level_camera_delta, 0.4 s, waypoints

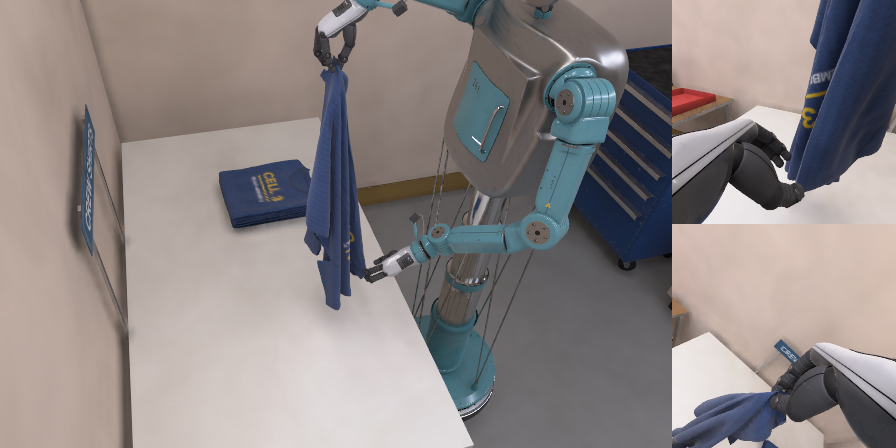R 20 594 1096, 0 100 0, -96 0 -28, 0, tips 15 38 124, 21 53 126, 3 52 124. L 150 1207 1064, -57 70 43, 60 0 80, 36, tips 15 -22 124, 21 -72 126, 4 -72 126. Base. Camera 2258, 3 70 72, 100 -4 0

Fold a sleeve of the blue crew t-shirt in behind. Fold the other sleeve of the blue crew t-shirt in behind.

R500500500500500500500t504530486i498479490m501493496 L474510520500500500500t500500500i500500500m500500500
